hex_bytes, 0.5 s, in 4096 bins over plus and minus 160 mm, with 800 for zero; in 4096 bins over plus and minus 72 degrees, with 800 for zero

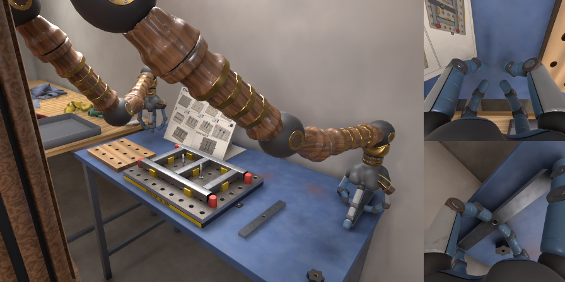R 523 600 814, 0 100 0, -74 0 67, 22, tips 0 -20 162, 134 0 167, 0 21 162, -133 0 168. L -307 530 1413, 0 100 0, 5 0 -100, 42, tips 0 31 179, 31 0 179, 0 -30 179, -31 0 179. Base. Camera 1454, 0 39 92, 100 -1 0

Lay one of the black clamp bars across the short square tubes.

7FA7FA76A800800800F708008008007D67FF81C8008008008037FF80880D804765800800800C8D800800800800800800800800800800800800800800800
